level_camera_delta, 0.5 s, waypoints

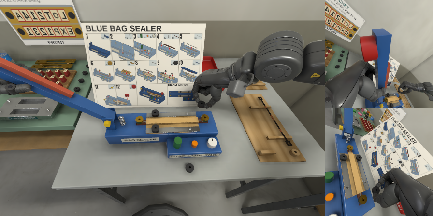R 133 333 303, 0 100 1, -70 0 71, 9, tips 15 29 124, 16 62 125, 7 43 67, -10 40 59, -21 40 54. L -292 204 247, 98 17 4, 4 0 -100, 16, tips 15 -24 124, 15 -66 126, 6 -45 62, -10 -43 55, -22 -41 51. Base. Head -4 40. Camera 447, 1 77 64, 100 -1 0

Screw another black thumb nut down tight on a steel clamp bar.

R459518490500483501491t501510497i501491497m500501496r500501497l500501498 L500500500500500500485t503485497i502515496m500500500r500500500l500500500 B500500500
